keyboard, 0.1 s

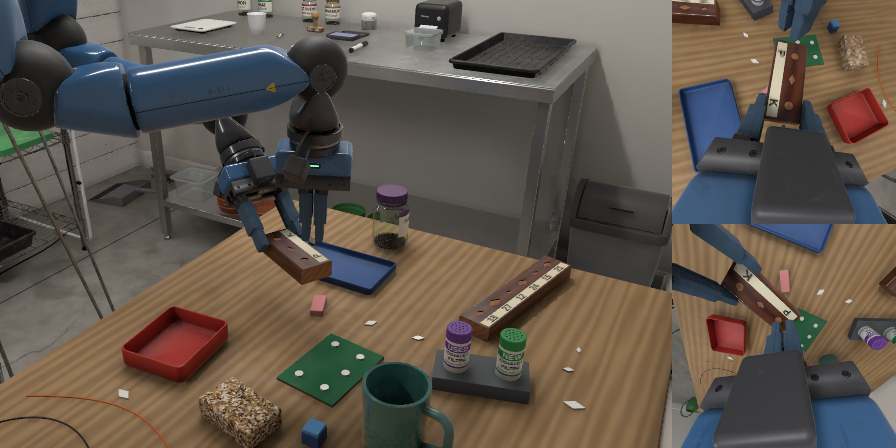R -29 403 797, -3 100 7, 100 3 -3, 7. L -82 452 869, 42 67 -62, -83 0 -56, 49. Base. Camera 561, 0 44 90, 100 -1 0

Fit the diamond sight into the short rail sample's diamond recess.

R> a4 r5 w12 x2 L> d7 r4 e2 x10
